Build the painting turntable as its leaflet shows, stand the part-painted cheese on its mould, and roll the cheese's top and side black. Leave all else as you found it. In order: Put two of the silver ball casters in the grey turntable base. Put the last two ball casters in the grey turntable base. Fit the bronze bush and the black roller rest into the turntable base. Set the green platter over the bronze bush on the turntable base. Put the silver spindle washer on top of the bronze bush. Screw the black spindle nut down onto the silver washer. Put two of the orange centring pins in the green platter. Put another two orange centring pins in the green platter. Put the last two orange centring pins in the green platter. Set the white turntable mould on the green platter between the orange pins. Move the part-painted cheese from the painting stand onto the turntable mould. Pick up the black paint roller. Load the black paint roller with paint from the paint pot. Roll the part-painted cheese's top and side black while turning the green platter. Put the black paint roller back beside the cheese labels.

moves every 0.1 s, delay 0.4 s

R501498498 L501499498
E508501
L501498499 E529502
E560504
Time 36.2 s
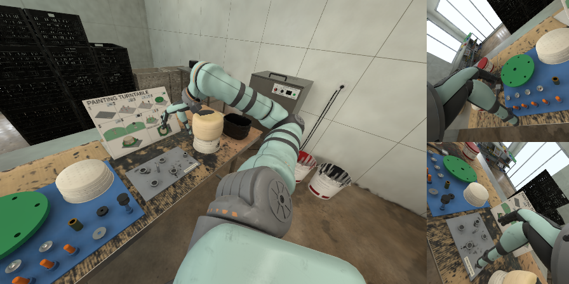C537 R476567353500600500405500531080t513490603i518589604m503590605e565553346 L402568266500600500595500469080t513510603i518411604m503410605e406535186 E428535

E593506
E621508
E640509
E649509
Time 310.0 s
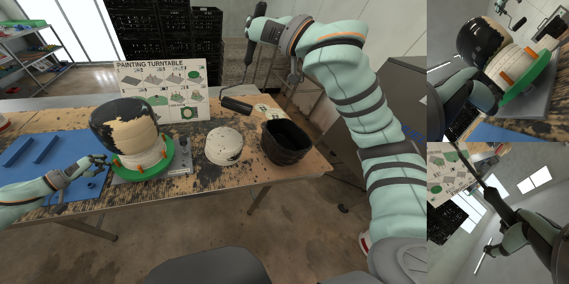C547 R517512361489490599401489487009t513512605i516534555m505533554e597561307 L411611322545571555456571445000t518463567i514460605m505464562e372580217 E489540

R426498442504475498500e448491513 Li499499499
R425498451504479498500e441490510 Li499499500
R424498465503485499500e436491505 Li499498500
R430500476502490499500e438492499 Li499498500
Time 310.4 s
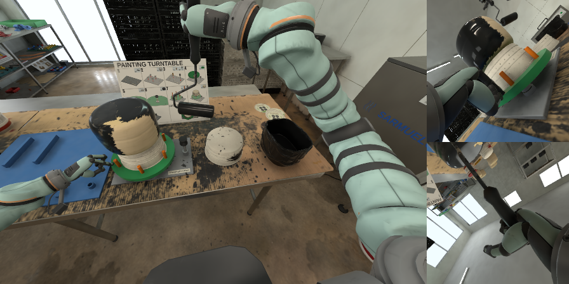C547 R481508340452484586413495451009t513512605i516534555m505533554e577558315 L411611322545571555456571445000t518463567i514459605m505464562e372580217 E489540

R442500482501492499500 Li499498500
R459499500 Li499498500
R477498525501498500500 Li499499499
R495505513507499502500 Li499499499
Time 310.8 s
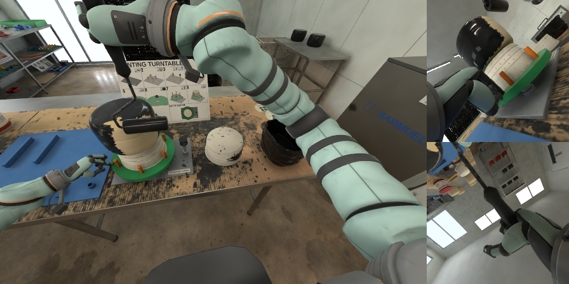C547 R452507323433482572427499431009t513512605i516534555m505533554e557554318 L411611322545570555456571445000t518463567i514459605m505464562e372580217 E489540

R509516474516499505500
R512528459518500505500
R509538471513500504500
R504545485508500503500e504551488
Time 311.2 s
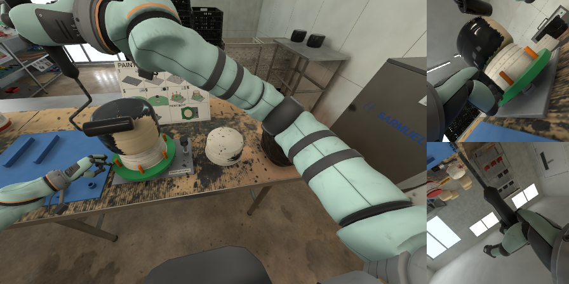C547 R433508324427481566432501426009t513512605i516534555m505533554e544549317 L411611322545570555456571445000t518463567i514457605m505464562e373580217 E489540

R502550493506500502500e506549486 Li499498500
R502545493507500502500e508541486 Li499498500
R503536492509500503500e509532487 Li499498500
R504525486508499502500e506526488 Li499498500
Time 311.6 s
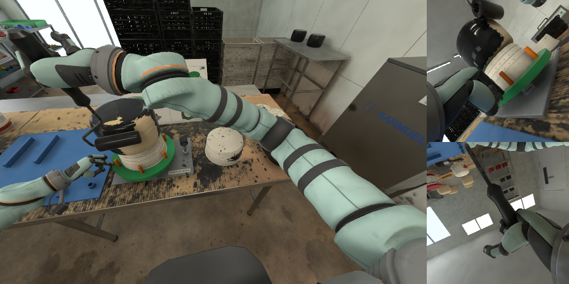C547 R436519312429465561432512427009t512512605i516535555m505533555e544566315 L411611322545570555456571445000t518463567i514458605m505464562e372580217 E489540

R506517480505499501500e502523488 Li499498500
R506510479e500519488 L498503508500502500500i499498500
R506506481501500501500e499515490 L493503520500506501500i499498500
R504503489e499509494 L491504531500509501500i499498500
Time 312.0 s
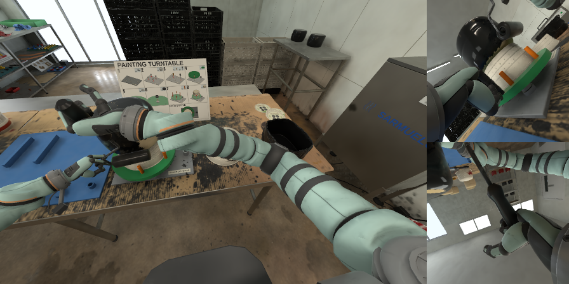C547 R437539308430457557432517429009t513512605i516535555m505533555e548586308 L411611322545570555456571445000t518463567i514458605m505464562e372580217 E489540

R501500501 L493504537499511500500i499497500
R498495510 L497504531499509500500i499497500
R497492517 L501503519499505501500i499497500
R497491518 L503503508i499498500
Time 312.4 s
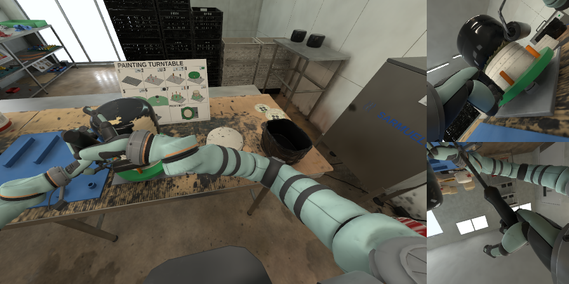C547 R439544300430454555432519429009t513512605i516535555m505533555e548593304 L408611328548570552452571449000t518463567i514458605m505464562e373581228 E489540

R498491515 L503503502500500501500i499499499
R498486512498500499500 Li499499499
R499476511494500498500
R499465509493500498500 Li500499499
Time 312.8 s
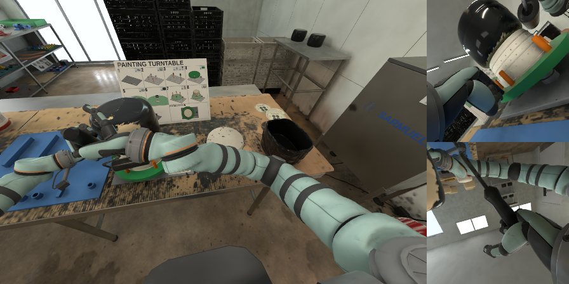C547 R438542303430454555432519429009t513512605i516535555m505533555e548590305 L407611337554570546447571454000t518463567i514456606m505464562e376581238 E489540

R500455506495500498500 Li500499499
R499450507496500498500e491457513 Li500499499
R498450512496500499500e493455510 Li500499499
R494458526491500498500 Li500499499
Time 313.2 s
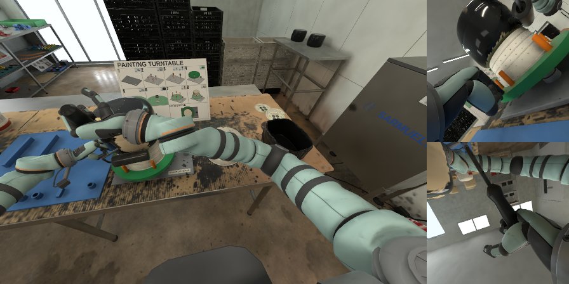C547 R437536309430458557432516428009t513512605i516535555m505533555e548582310 L407611338554570546447571454000t518463567i514457605m505464562e376581239 E489540

R489469546483500495500 L503503500i500500499
R491479542485500496500 Li500500499
R498489521493500499500 Li500500499
R501498505499500500500 Li500500499
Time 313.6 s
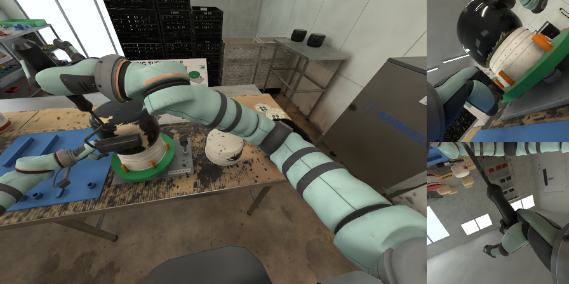C547 R436516313428465561433512427009t513512605i516535555m505533555e544564315 L407611338554570546447571454000t518463567i514457605m505464562e376581239 E489540

hold
hold
R504500488
R507500478 L503503502
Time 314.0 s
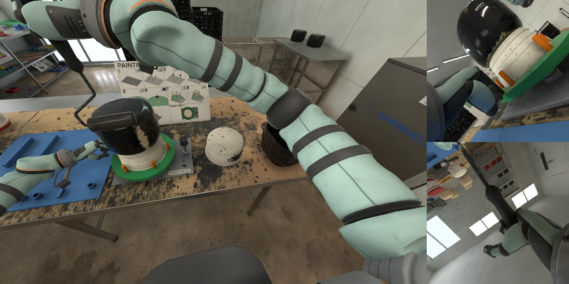C547 R432507328427482566433500426009t513512605i516535555m505533555e545545317 L407611338554570546447571454000t518463567i514457605m505464562e376581239 E489540

R508499477 L504503512499504501500
R506499482 L507504525500508501500i500499499
R503500494 L511504534500510500500i499498500
R500500506 L515505534499510500500i499497500
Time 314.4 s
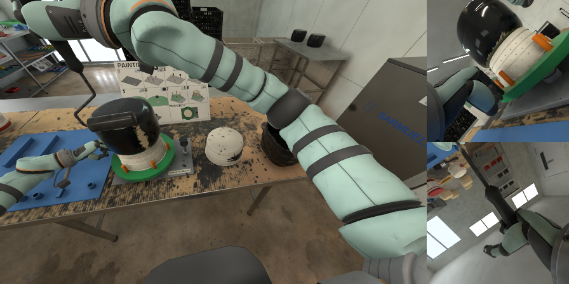C547 R432508326427482566433501426009t513512605i516534555m505533555e545546317 L407611338554570546447571454000t518463567i514457605m505464562e376581239 E489540

R498499514 L514504524499507501500i499497500
R496498518e500492500 L510503512499504502500i499499499
R496497517e500492500 Li500500499
R499499509502500500500e502496501 L503502499500500501500i500500499
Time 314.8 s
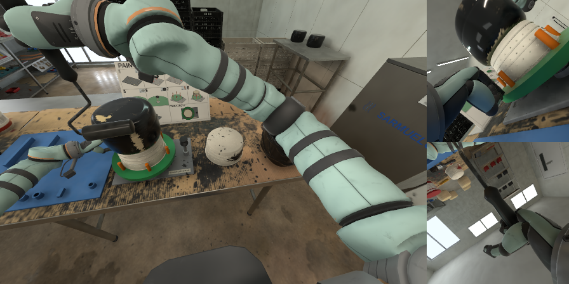C547 R434508319427481566433501426009t513512605i516535555m505533555e544550317 L409611347559570541443572460000t518463567i514459605m505464562e383581254 E489540

R506510481510500502500 Li500501499
R513521456518500505500 Li500501499
R513531461517500505500 Li500502499
R508540477511500504500 Li500502499
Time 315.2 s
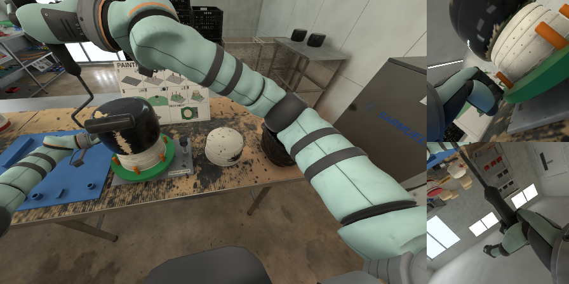C547 R432508326427481566433501426009t513512605i516535555m505533555e544547316 L412612353561570536439571464000t518463567i514456606m505464562e389579264 E489540

R504547488507500502500 Li500502499
R503548493506500502500 Li500502499
R503542493507500502500 Li500502499
R503532490509500502500 Li500502499
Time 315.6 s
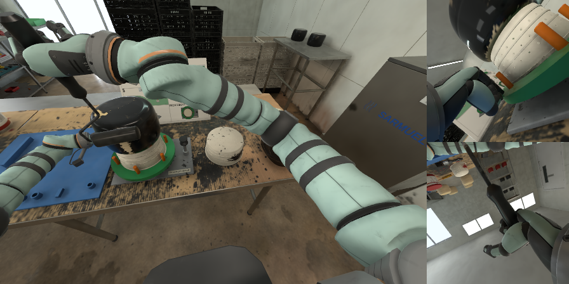C547 R436515313428466561433511427009t513512605i516535555m505533555e545562315 L412611353561570536439571464000t518463567i514456606m505464562e389579264 E489540

R504520486507500502500 Li500502499
R506512481e501521487 Li500502499
R507509476e499522486 Li500502499
R508509474e499521486 Li500502499
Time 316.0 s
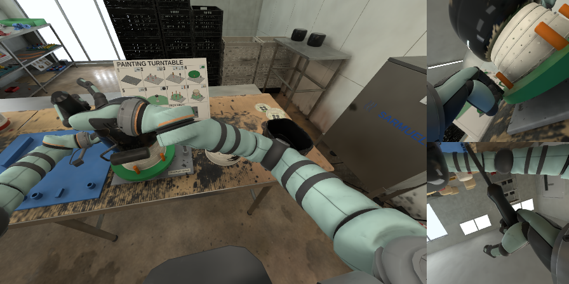C547 R437537308430458557432517429009t513512605i516535555m505533555e548584309 L412611353561570536439571464000t518463567i514457605m505464562e389579264 E489540

R505505483e500513492 Li500502499
Re500503498 Li500502499
R501499500 Li500502499
Li500502498
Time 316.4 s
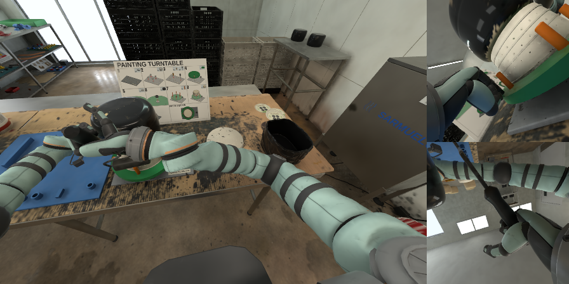C547 R439543301430455555432519430009t513512605i516535555m505533555e548591304 L412611353561570536439571464000t518463567i514457605m505464562e389579264 E489540

Li500502498
Li500502498
R502499499 Li500502498
R503500499 Li500503498
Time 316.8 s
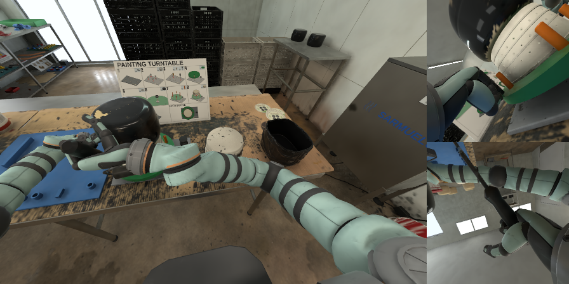C547 R440545297430454555432519430009t513512605i516535555m505533555e548595302 L412611353561570536440571464000t518463567i514457605m505464562e389579264 E489540

Li500503498
Li500503498
hold
hold
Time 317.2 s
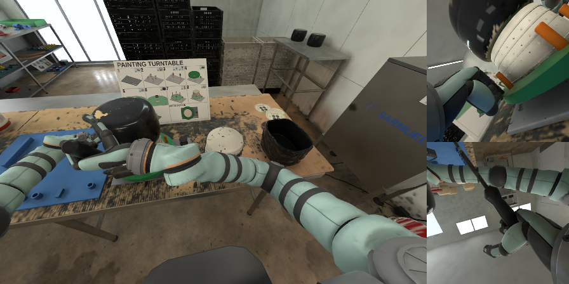C547 R440545297430454555432519430009t513512605i516535555m505533555e548595302 L412611353561570536440571464000t518463567i514457605m505464562e389579264 E489540

R501498499
hold
hold
hold
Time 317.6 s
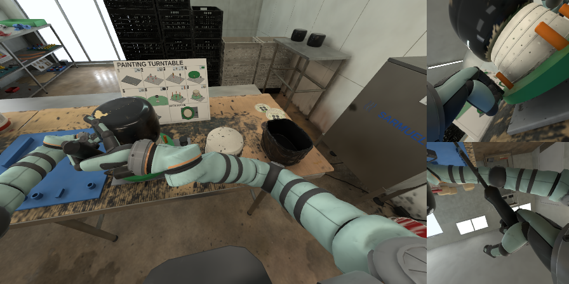C547 R441545297430454555432519430009t513512605i516535555m505533555e548595302 L412611353561570536440571464000t518463567i514457605m505464562e389579264 E489540

hold
hold
hold
hold
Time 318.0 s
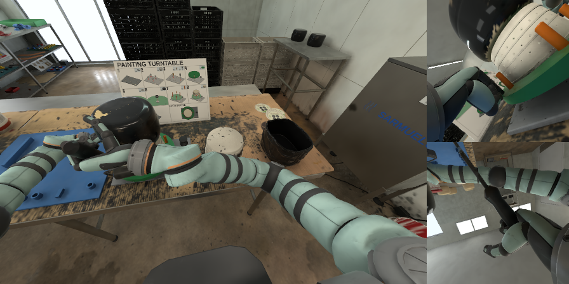C547 R441545297430454555432519430009t513512605i516535555m505533555e548595302 L412611353561570536440571464000t518463567i514457605m505464562e389579264 E489540

hold
hold
hold
hold
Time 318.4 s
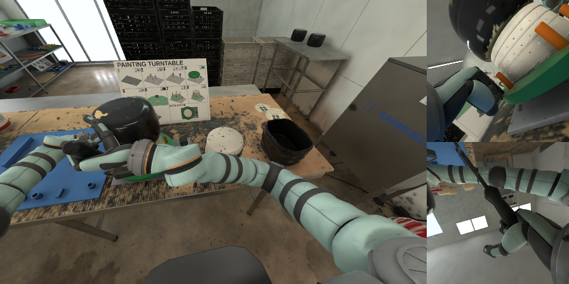C547 R441545297430454555432519430009t513512605i516535555m505533555e548595302 L412611353561570536440571464000t518463567i514457605m505464562e389579264 E489540

hold
hold
hold
hold
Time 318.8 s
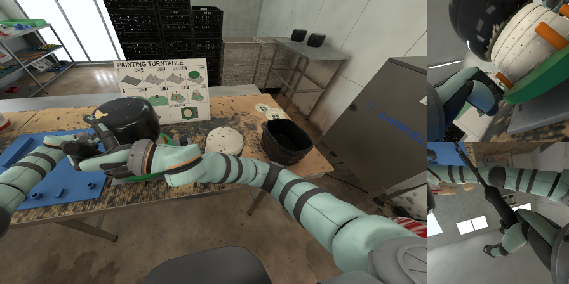C547 R441545297430454555432519430009t513512605i516535555m505533555e548595302 L412611353561570536440571464000t518463567i514457605m505464562e389579264 E489540

Li501503498
Li501503498
Li501503498
Li500503498
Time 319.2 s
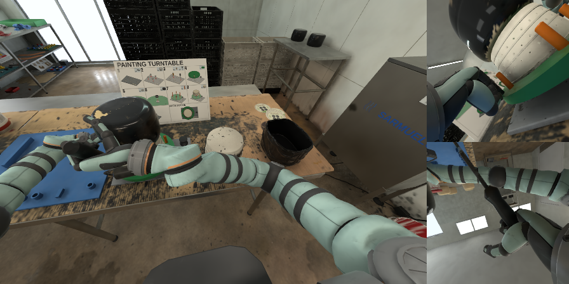C547 R441545297430454555432519430009t513512605i516535555m505533555e548595302 L412611353561570536440571464000t518463567i514457605m505464562e389579264 E489540

Li500503498
Li500503498
hold
hold
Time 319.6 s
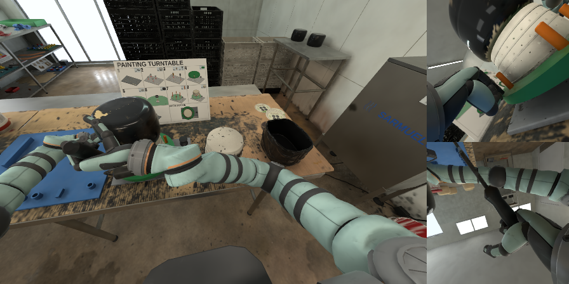C547 R441545297430454555432519430009t513512605i516535555m505533555e548595302 L412611353561570536440571464000t518463567i514457605m505464562e389579264 E489540

hold
hold
hold
hold
